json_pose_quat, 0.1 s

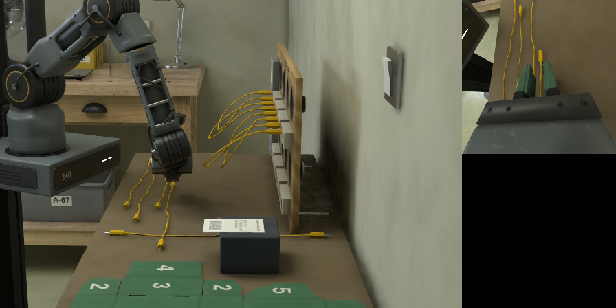R 386 102 67, -42 75 -51, 87 49 0, 18. Base. Camera 1282 -1488 568, -41 88 -25, 91 42 1
{"arm": {"position": [0.386, 0.102, 0.067], "rotation": [0.428, -0.437, -0.750, -0.251], "gripper": 0.018}, "base": [0.000, 0.000, 0.000]}

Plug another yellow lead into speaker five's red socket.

{"arm": {"position": [0.383, 0.107, 0.065], "rotation": [0.427, -0.438, -0.750, -0.252]}}
